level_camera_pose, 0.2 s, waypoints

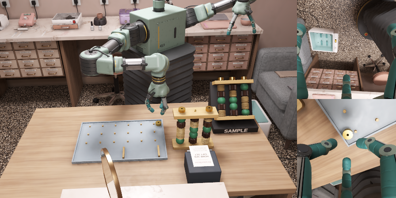R 34 755 1074, 0 100 0, -52 0 85, 40, tips 0 -27 146, 24 14 147, -24 14 146. L 475 519 1477, 0 100 0, -78 0 -62, 142, tips 0 82 147, 71 -41 147, -71 -41 147. Base. Camera 859, -1 54 84, 100 2 0
R508689518500600500448500585040t500500500i500500500m500500500 L619630619500600500422500438142t500500500i500500500m500500500 B500500500

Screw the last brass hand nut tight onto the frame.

R508694519500600500437500578040m499500500
